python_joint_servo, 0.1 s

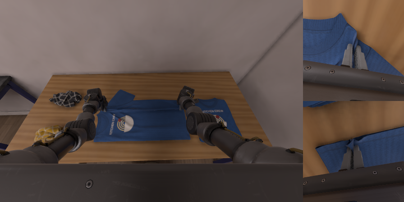R joints 37 -8 7 35 30 -70 59, 595 -236 815, 0 0 -100, -100 -2 0, 4. L joints 33 6 10 42 0 -76 79, 582 369 815, 0 0 -100, 100 2 0, 7. Torso joints 945. Base. Head 0 56. Camera 120 0 1629, 56 0 -83, 0 -100 0
right.servo_j([0.650, -0.132, 0.126, 0.617, 0.528, -1.213, 1.026])
right.gripper.move(0.004)
left.servo_j([0.569, 0.113, 0.178, 0.737, 0.005, -1.319, 1.373])
left.gripper.move(0.007)
torso.move(0.945)
base.move(0.000, 0.000, 0.000)
head.move(-0.001, 0.980)

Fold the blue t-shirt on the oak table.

right.servo_j([0.652, -0.131, 0.128, 0.609, 0.525, -1.208, 1.029])
right.gripper.move(0.001)
left.servo_j([0.573, 0.114, 0.177, 0.724, 0.005, -1.310, 1.373])
left.gripper.move(0.008)
